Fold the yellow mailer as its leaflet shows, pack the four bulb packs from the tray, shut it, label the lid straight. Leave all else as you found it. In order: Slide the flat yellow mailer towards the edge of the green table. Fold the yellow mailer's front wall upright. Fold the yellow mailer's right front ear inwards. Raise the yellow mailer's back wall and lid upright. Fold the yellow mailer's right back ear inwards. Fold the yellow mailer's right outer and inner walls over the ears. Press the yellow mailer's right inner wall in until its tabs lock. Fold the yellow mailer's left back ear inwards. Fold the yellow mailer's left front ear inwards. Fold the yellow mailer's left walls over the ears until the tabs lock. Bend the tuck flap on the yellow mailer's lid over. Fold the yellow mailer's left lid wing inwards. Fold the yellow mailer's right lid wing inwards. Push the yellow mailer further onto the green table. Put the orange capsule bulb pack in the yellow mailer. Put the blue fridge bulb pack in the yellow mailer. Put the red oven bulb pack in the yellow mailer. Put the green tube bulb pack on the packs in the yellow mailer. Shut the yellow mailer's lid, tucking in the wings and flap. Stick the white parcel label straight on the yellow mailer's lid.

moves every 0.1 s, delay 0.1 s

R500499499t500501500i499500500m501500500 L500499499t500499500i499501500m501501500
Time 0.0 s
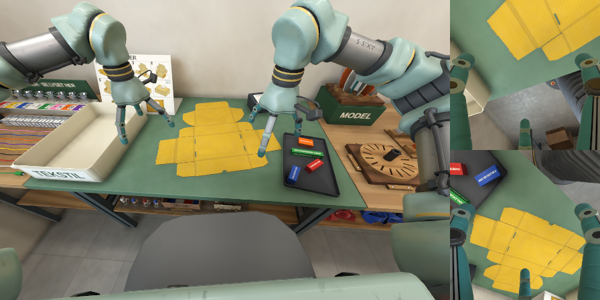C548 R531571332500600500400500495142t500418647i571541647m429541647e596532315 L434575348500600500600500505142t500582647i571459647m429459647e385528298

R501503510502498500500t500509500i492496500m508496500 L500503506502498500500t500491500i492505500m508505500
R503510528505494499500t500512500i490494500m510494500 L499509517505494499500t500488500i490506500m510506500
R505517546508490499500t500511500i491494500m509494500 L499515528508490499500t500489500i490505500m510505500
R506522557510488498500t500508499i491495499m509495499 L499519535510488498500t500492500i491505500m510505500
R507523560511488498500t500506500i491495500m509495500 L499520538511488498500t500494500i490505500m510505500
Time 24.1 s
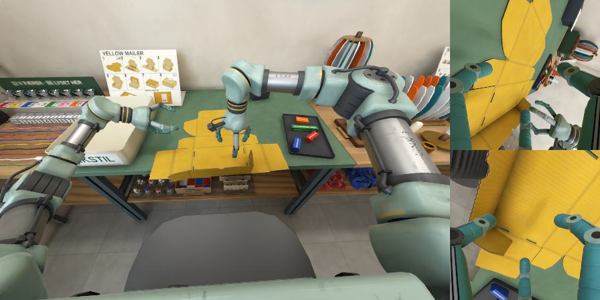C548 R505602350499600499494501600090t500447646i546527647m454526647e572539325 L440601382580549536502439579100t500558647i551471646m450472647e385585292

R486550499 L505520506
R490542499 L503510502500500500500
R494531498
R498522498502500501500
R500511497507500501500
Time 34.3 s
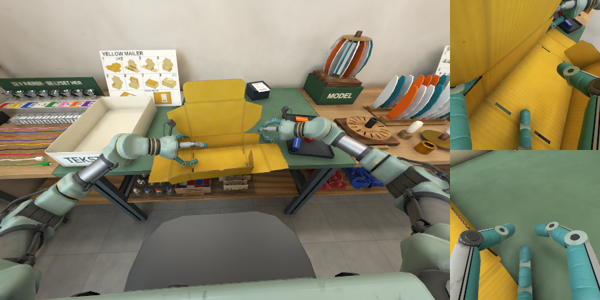C548 R543615387428545553569554548033t500475647i522512647m479512647e617582293 L469611355579546539560430461098t500558647i550471647m451472647e378596278

Lm470470488
Li499504500
Lm470470487
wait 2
R497499500 Lm469470487
hold
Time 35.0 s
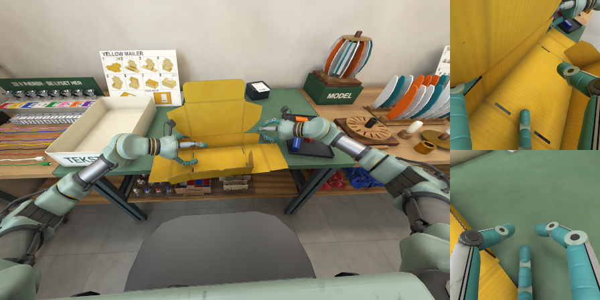C548 R543615388429545554570554548033t500475647i522512647m479512647e616583293 L469611355579546539560430461099t500558647i550471646m451472647e378596279

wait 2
R499498499 Lm469470486
hold
R498498498 Li499504501
R485498493501500499500 Lm468470486
R471498486502500499500
R465497476502500500500
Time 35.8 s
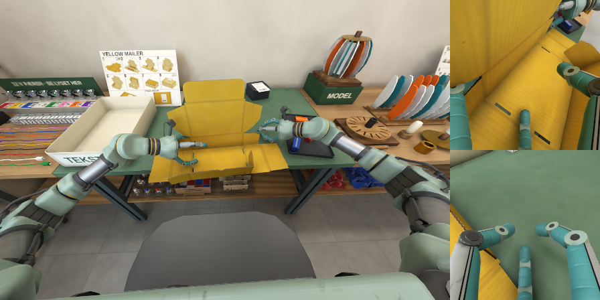C548 R542614388429545554570554548033t500475647i522512647m479512647e616583293 L469611355579546539560430461099t500558647i550471647m451472646e378596279

R470498467
R477497463 Li498504500
R480499463
R475500470
R470500478
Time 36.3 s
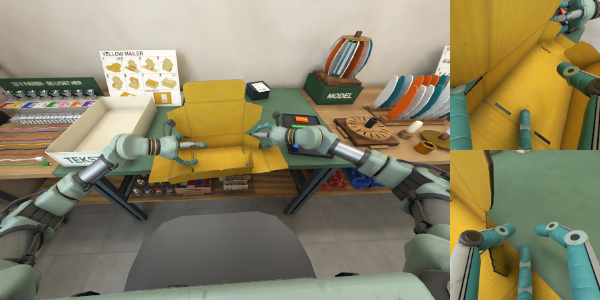C548 R532614377429544555570553548033t500476646i522512647m479512647e619581291 L469611355579546540560430461098t500558647i550472647m451472646e378596279

R465499486t500499500
R462498491 Li500503500
R462499492t500496501
R463499493t500491504 Li500503500m469470487
R473498495t500491504 Li499504500
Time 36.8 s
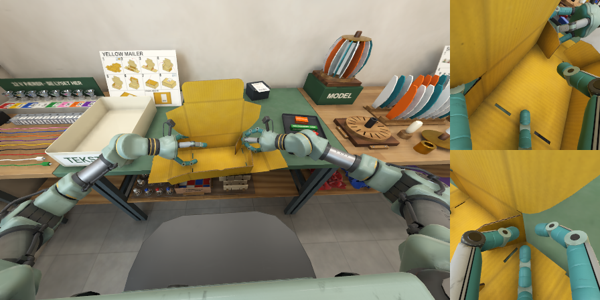C548 R520614371429544554570553548030t500481644i522512647m479512647e615586293 L469611356579546540560430461100t500558647i551470647m451472646e378596279

Rt500494502
hold
R498499499 Li498504500
Rt500500501i498498499
Rt500501500
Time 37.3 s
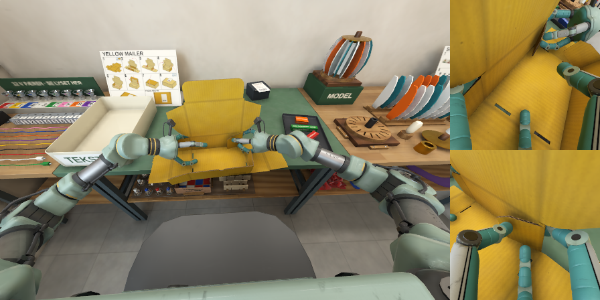C548 R513614370429544554570553548037t500471648i523514647m479512647e611589295 L469611355579546540560430461099t500558647i551471646m451472646e378596279

R507499500t500493499i505502499m492504500
R523499502t500486499i511506499m488507500e515486493
R540499502499500500500t500485499i512506499e525476487
R550498500496500502500t500490499i508504500 Lm470470487
R552499492491499504500i502501500m494504500
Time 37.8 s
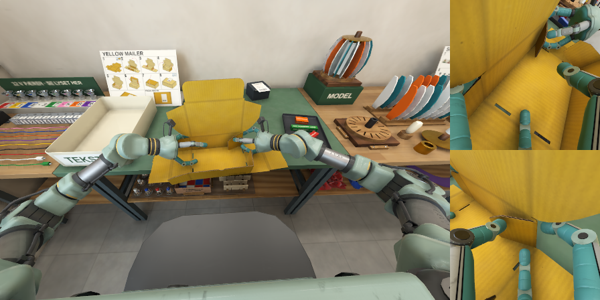C548 R518614370428544554569553549056t500459647i531518646m472515646e615586293 L469611355579546539560430461099t500558647i551471646m451472646e379596279

R549498481484498508500t500497499m495504500
R544496469476497511500t500506499i493496499m503499499 Li498505500
R539494459470497515500t500514498i486492496m511494496
R533493451466497518500t500520496i479488492m520489492
R528495444465498520500t500501501i505503501m494504501 Li498505501
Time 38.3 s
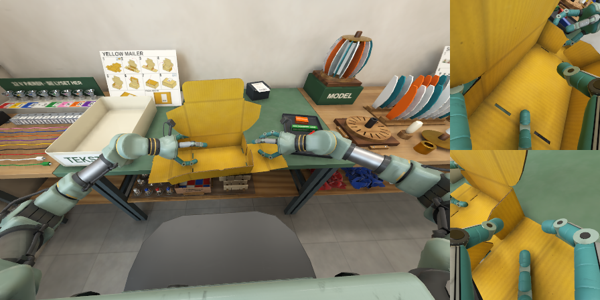C548 R537613362423547542562569536052t500461645i528516645m473515645e626577283 L469611356579546539560430461099t500558647i551471646m451472646e378596279

R524500439465501521500i511507504m488507504
R520506435465505521500m485509505
R517514434466510521500
R514522436468513521500 Li497505500
R512532446471516521500
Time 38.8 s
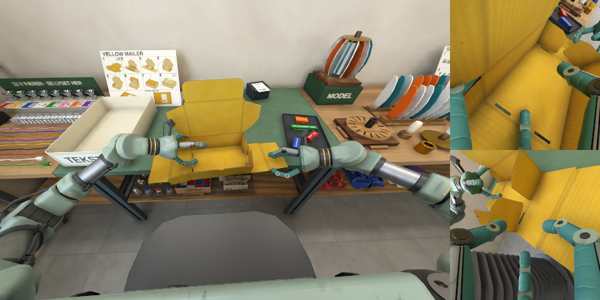C548 R546614341412541525542591501057t500463646i531518647m469518646e635574266 L469611356579546540560430461099t500558647i551471647m451471646e378596279

R512543461475519520500 Lm470471488
R512556479480521520500
R512566494484523520500
R511563502488521517500e483554480
R507544503492515511500e486539487
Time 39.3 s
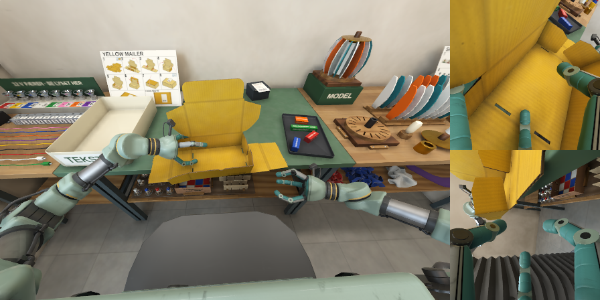C548 R551631325410523536508591460059t500462646i532519647m467519646e636580253 L469611356579546540560430461099t500558647i550471646m451472646e378596279

Re492519494
R500507500
Li498505501
Lm471471488
hold
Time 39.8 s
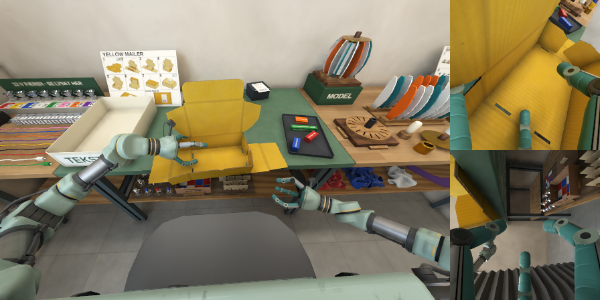C548 R553642326413517546493589454059t500462646i532519647m467519646e633591250 L469611356579546540560430461099t500558647i550471646m451472646e378596279

Re498506495
Re496512489
Re493518484
Re491520482
Re489522481
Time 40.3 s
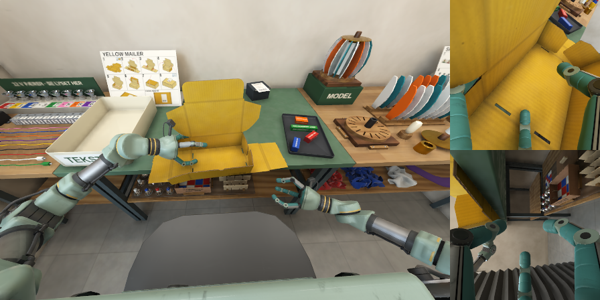C548 R553642326413517546493589454059t500462646i532519647m467519646e632593247 L469611356579546540560430461099t500558647i550471647m451472646e378596279

Re487524480
Re485526480 Li497505500
Re483527480
Re481528480
Re478529481
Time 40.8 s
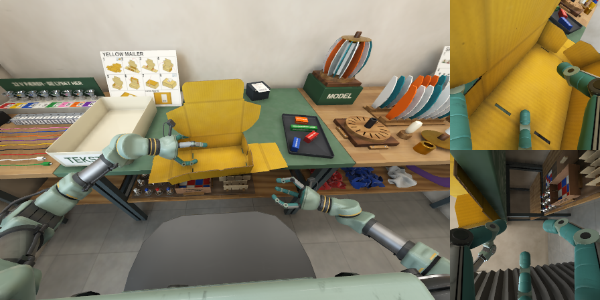C548 R553642326413517546493589454059t500462646i532519647m467519646e627602239 L469611356579546540560430461099t500558647i550471647m451472646e378596279

Re475531482
Re472532482
Re468534484
Re464534486
Re461534489 Li498504500
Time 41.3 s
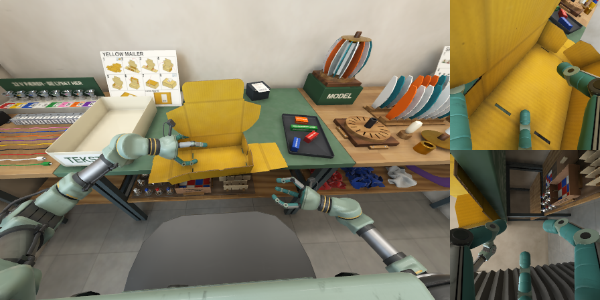C548 R553642326413517546493589454059t500462646i532519647m467519646e617614232 L469611356579546540560430461099t500558647i550471647m451472646e378596279

R500500500e464530492
Lm472471489
hold
hold
hold
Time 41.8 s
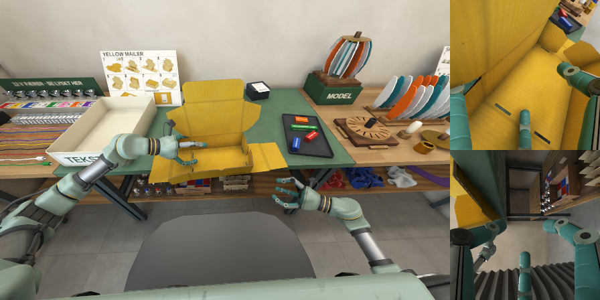C548 R553642326413517546493588454059t500462646i532519647m467519646e606624229 L469611356579546540560430461099t500558647i550471647m451472646e378596279

hold
R496498513500506500500
R493497526500511500500
R492490532500514500500
R492480528500512500500
R494467518500508500500
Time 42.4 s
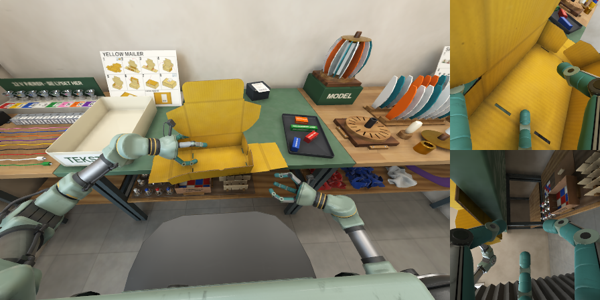C548 R552641333418518555489588455059t500462646i532519647m467519646e603626231 L469611356579546540560430461099t500558647i550471646m451472646e378596279

R494456509e507495506
R491450502501502499500
R486448500503500498500
R481452500506496495500
R479458501508491492500t500498501
